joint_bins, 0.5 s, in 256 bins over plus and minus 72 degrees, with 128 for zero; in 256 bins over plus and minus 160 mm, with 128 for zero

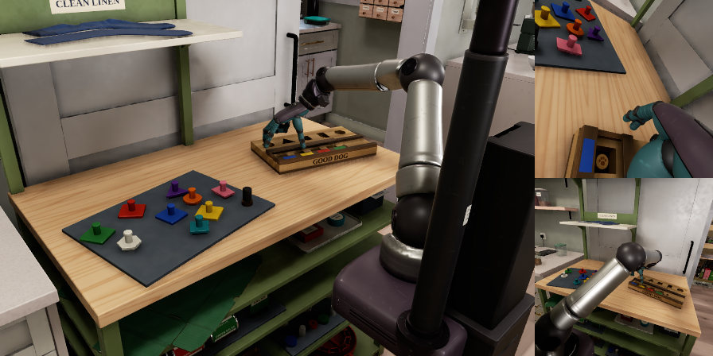R joints 50 49 42 67 9 62 -79, 627 -152 79, 3 4 -100, 60 80 5, 96, tips 15 -12 123, 23 105 124, 5 101 126, -10 40 66, -22 39 60. Torso joints 600. Base. Camera -322 758 625, 67 -59 -45, -66 -75 2

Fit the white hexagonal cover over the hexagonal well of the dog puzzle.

128 124 129 131 129 127 131 201 128 138 129 128 114 129 128 117 128 128 128 128 128 128 128 128 128 128 128
